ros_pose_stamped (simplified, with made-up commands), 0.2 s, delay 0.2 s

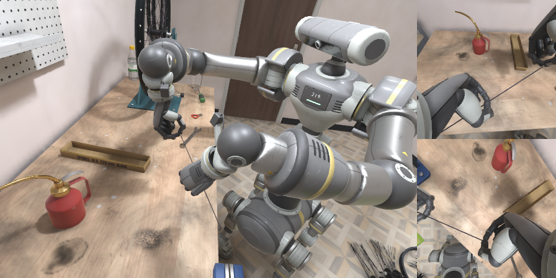R 603 -179 1084, -59 48 -65, 49 -42 -76, 0, tips 15 31 91, 17 43 92, 6 37 54, -8 35 49, -18 35 44. L 644 -54 1046, -58 -32 -75, -79 42 44, 0, tips 14 -33 90, 16 -43 91, 6 -37 57, -8 -34 51, -18 -34 47. Camera 938 215 1413, -64 -55 -54, -71 69 13
right_pose: {position: {x: 0.6026, y: -0.1790, z: 1.0838}, orientation: {x: -0.823, y: -0.383, z: 0.185, w: 0.376}}
right_gripper: {position: 0.0000}
right_thumb: {thumb_x: 0.0155, thumb_y: 0.0311, thumb_z: 0.0905}
right_index: {index_x: 0.0165, index_y: 0.0430, index_z: 0.0916}
right_middle: {middle_x: 0.0056, middle_y: 0.0371, middle_z: 0.0545}
right_ring: {ring_x: -0.0082, ring_y: 0.0352, ring_z: 0.0486}
right_little: {little_x: -0.0181, little_y: 0.0349, little_z: 0.0441}
left_pose: {position: {x: 0.6445, y: -0.0540, z: 1.0460}, orientation: {x: 0.538, y: -0.764, z: -0.041, w: 0.353}}
left_gripper: {position: 0.0000}
left_thumb: {thumb_x: 0.0141, thumb_y: -0.0329, thumb_z: 0.0901}
left_index: {index_x: 0.0160, index_y: -0.0430, index_z: 0.0912}
left_middle: {middle_x: 0.0055, middle_y: -0.0366, middle_z: 0.0574}
left_ring: {ring_x: -0.0082, ring_y: -0.0344, ring_z: 0.0509}
left_little: {little_x: -0.0181, little_y: -0.0339, little_z: 0.0465}

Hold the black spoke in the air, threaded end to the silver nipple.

right_pose: {position: {x: 0.6018, y: -0.1781, z: 1.0839}, orientation: {x: -0.805, y: -0.332, z: 0.231, w: 0.435}}
right_thumb: {thumb_x: 0.0155, thumb_y: 0.0351, thumb_z: 0.0895}
right_index: {index_x: 0.0171, index_y: 0.0397, index_z: 0.0892}
right_middle: {middle_x: 0.0056, middle_y: 0.0373, middle_z: 0.0549}
right_ring: {ring_x: -0.0083, ring_y: 0.0352, ring_z: 0.0484}
right_little: {little_x: -0.0177, little_y: 0.0345, little_z: 0.0444}
left_pose: {position: {x: 0.6446, y: -0.0541, z: 1.0458}, orientation: {x: 0.538, y: -0.764, z: -0.041, w: 0.353}}
left_thumb: {thumb_x: 0.0145, thumb_y: -0.0348, thumb_z: 0.0892}
left_index: {index_x: 0.0159, index_y: -0.0403, index_z: 0.0895}
left_ring: {ring_x: -0.0083, ring_y: -0.0346, ring_z: 0.0511}
left_little: {little_x: -0.0179, little_y: -0.0339, little_z: 0.0465}
